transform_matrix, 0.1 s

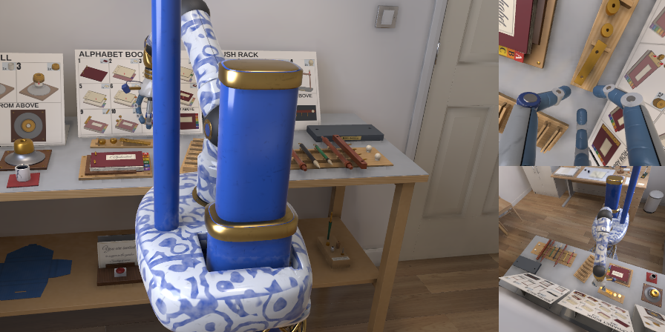R 620 140 883, 1 9 -100, 98 -19 0, 40, tips 0 -28 146, 24 14 147, -24 14 147. Base. Camera -1021 243 1476, 88 -24 -41, -23 -97 6
matrix: 0.194 0.981 0.014 0.620 0.977 -0.194 0.088 0.140 0.089 -0.003 -0.996 0.883; gripper: 0.040; thumb: 0.000 -0.028 0.146; index: 0.024 0.014 0.147; middle: -0.024 0.014 0.147
base: 0.000 0.000 0.000

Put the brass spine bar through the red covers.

matrix: 0.194 0.981 0.015 0.620 0.977 -0.194 0.089 0.140 0.090 -0.003 -0.996 0.884; gripper: 0.039; thumb: 0.000 -0.027 0.146
base: 0.009 0.032 0.000
